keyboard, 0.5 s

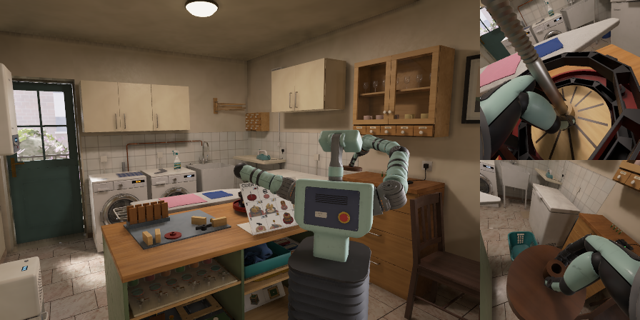R 717 269 1838, -39 91 12, 28 0 96, 26, tips 13 20 104, 17 58 106, 4 58 105. L 72 536 1996, 30 92 27, 67 1 -75, 23, tips 14 -22 104, 16 -57 105, 4 -57 104. Base. Camera 1474, 0 12 99, 100 1 0

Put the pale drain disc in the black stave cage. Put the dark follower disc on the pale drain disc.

R> x15 L> f10 x15
